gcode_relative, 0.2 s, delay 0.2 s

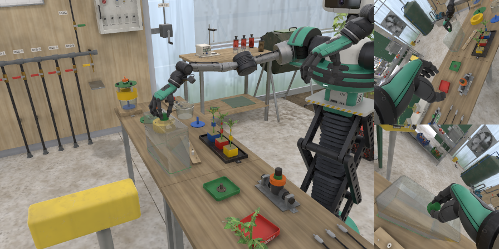R 712 -422 235, 7 -2 -100, 98 -18 8, 16, tips 14 29 125, 22 60 128, 4 60 127, -12 81 122, -27 83 109. L 495 141 459, 8 -1 -100, -64 76 -6, 58, tips 15 -10 125, 21 -83 126, 4 -83 126, -12 -84 122, -28 -85 109. Base. Camera 1377 601 743, -56 -72 -42, -78 63 -5

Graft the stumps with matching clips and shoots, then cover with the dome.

T1 G91 G1 X0.0 Y-0.1 Z5.8 A0.0 B0.0 C0.0 S0.7
T2 G91 G1 X0.0 Y0.0 Z0.0 A0.0 B0.0 C0.0 S57.5
